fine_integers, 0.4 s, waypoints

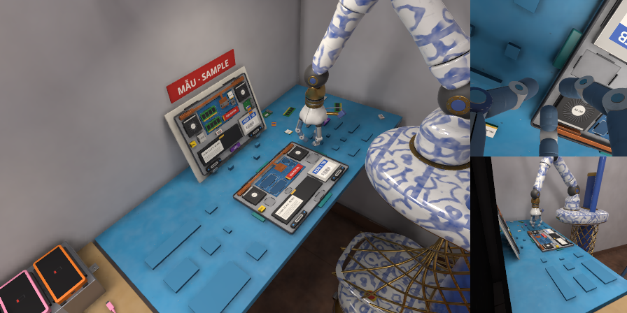R 438 29 52, 0 0 -100, 5 100 0, 24, tips 0 -20 147, 17 10 147, -17 10 147. Base. Camera 4 794 775, 56 -49 -67, -74 -67 -12
43753,2881,5204,803,31399,10,2368,0,-1995,14677,1711,1010,14667,-1699,997,14663,0,0,0

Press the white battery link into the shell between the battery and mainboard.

38702,-11421,5663,5431,30981,5,2443,0,-2037,14678,1771,1032,14668,-1758,1017,14664,-2,6,0
